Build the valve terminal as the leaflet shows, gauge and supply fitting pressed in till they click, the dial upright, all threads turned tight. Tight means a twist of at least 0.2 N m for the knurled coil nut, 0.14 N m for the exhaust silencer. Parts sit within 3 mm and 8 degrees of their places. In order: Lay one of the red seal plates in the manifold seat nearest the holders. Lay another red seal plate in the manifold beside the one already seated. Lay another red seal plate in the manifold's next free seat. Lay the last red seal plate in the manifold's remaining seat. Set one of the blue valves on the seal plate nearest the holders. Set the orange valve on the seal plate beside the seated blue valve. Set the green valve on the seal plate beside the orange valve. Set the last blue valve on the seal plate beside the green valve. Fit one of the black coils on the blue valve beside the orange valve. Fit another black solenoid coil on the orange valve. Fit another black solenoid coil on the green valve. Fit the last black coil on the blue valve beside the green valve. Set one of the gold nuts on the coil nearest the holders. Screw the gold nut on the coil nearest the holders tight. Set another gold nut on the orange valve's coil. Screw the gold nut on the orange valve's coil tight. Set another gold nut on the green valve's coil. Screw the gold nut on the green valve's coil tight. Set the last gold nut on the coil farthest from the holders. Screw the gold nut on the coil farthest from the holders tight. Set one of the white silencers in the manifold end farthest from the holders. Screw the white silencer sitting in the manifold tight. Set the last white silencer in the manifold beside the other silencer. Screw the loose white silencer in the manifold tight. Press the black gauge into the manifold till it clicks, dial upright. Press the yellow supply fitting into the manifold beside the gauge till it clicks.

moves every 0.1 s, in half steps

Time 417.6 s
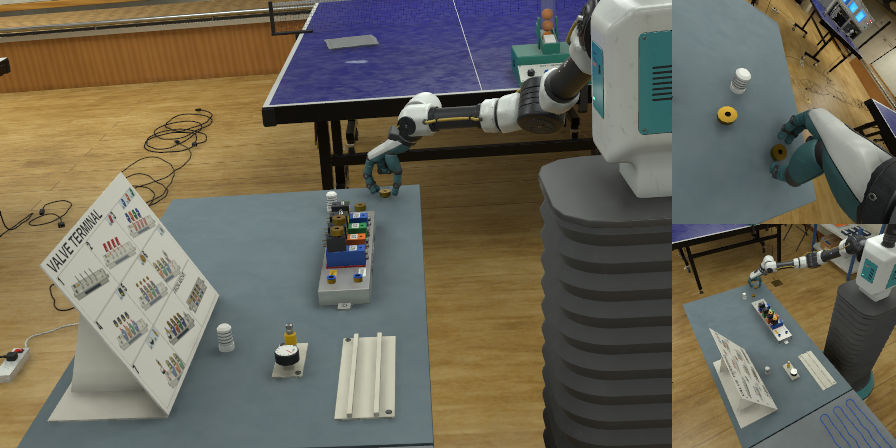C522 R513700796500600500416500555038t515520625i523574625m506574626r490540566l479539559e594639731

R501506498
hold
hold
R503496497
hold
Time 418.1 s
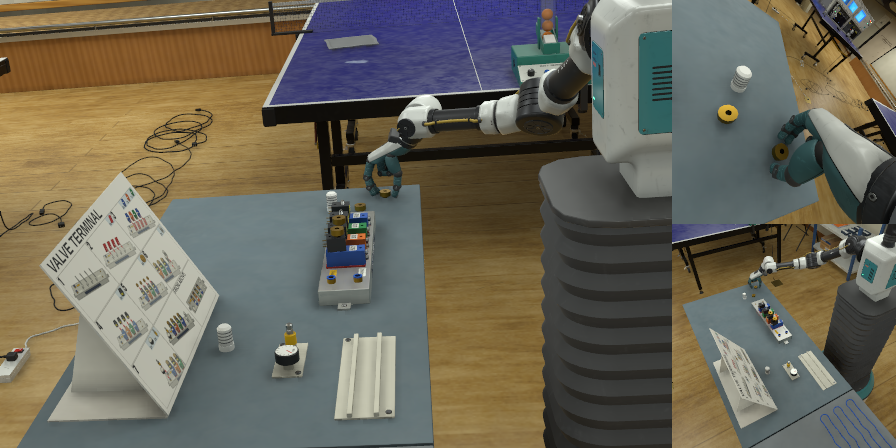C522 R513702796500600500416500555038t515520625i523574625m506574626r490540566l479539559e593639730

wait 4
R501494496
hold
hold
hold
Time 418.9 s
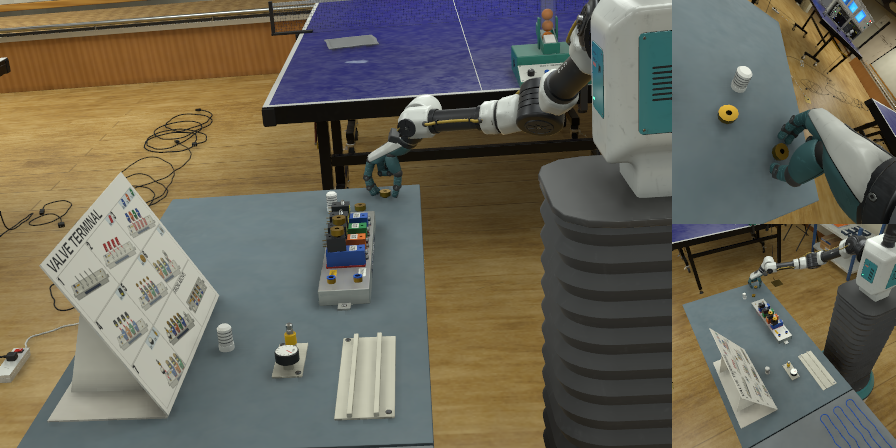C522 R513701796500600500416500555038t515520625i523574625m506574626r490540566l479539559e593639730

Rt500513500i500488500m500487500
hold
Rt500513500i500487500m500487500
Rt501503498i500499499m500499498
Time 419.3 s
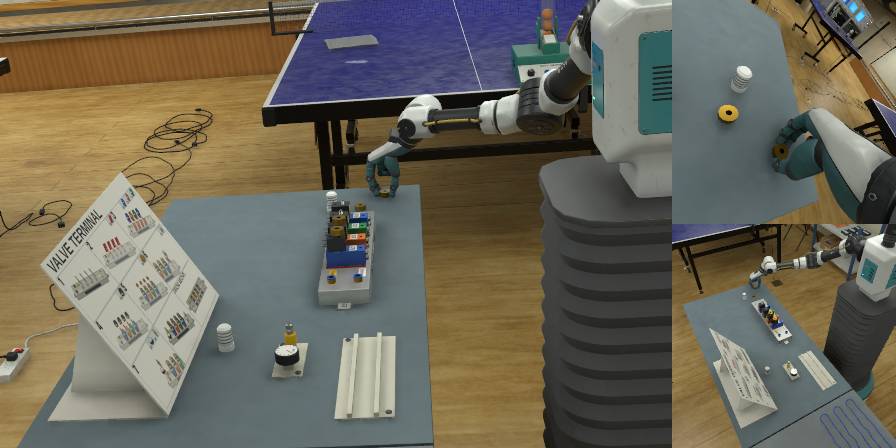C522 R513701796500600500416500555020t515528625i524564626m507564627r490540566l479539559e593639730

Rt501512496i499497498m499496497r500500498l500500498
Rt502520492i498493496m499493495r500500497
R503488497t502520493i498491497m499491496l501500497
R503474497t502519494i499489497m500490496r500500497
